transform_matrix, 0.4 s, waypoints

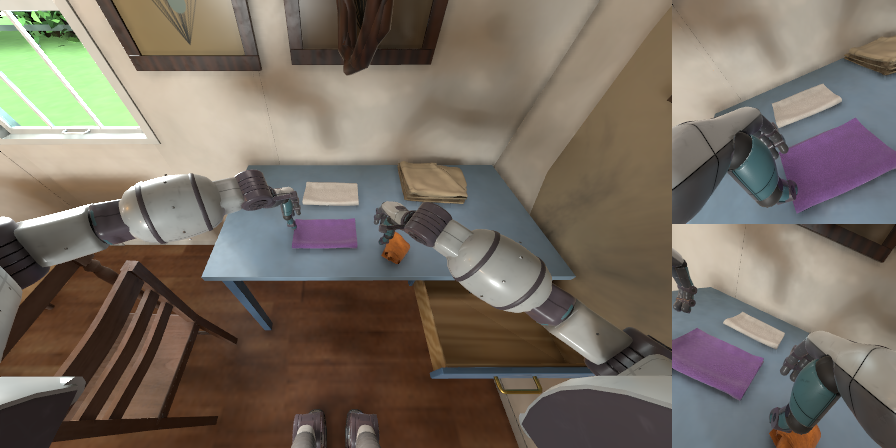R 584 -156 937, 11 18 -98, 99 1 12, 58, tips 21 19 153, 30 97 154, 5 98 155. L 644 150 935, -7 -20 -98, -100 -1 7, 49, tips 21 -24 153, 30 -93 155, 6 -93 155. Base. Head 0 50. Camera 104 0 1544, 64 0 -77, 0 -100 0
right matrix: -0.030 0.993 0.114 0.584 0.983 0.008 0.185 -0.156 0.182 0.118 -0.976 0.937; gripper: 0.058; thumb: 0.021 0.019 0.153; index: 0.030 0.097 0.154; middle: 0.005 0.098 0.155
left matrix: 0.029 -0.997 -0.067 0.644 -0.979 -0.015 -0.202 0.150 0.201 0.071 -0.977 0.935; gripper: 0.049; thumb: 0.021 -0.024 0.153; index: 0.030 -0.093 0.155; middle: 0.006 -0.093 0.155
base: 0.000 0.000 0.000
head: -0.001 0.873

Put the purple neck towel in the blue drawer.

right matrix: -0.006 1.000 -0.008 0.598 0.979 0.007 0.203 -0.077 0.203 -0.006 -0.979 0.928; gripper: 0.059; index: 0.030 0.098 0.154
left matrix: 0.029 -0.997 -0.066 0.631 -0.979 -0.015 -0.204 0.150 0.203 0.071 -0.977 0.902; gripper: 0.053; thumb: 0.021 -0.022 0.153; index: 0.030 -0.095 0.155; middle: 0.006 -0.095 0.155
head: 0.000 0.873
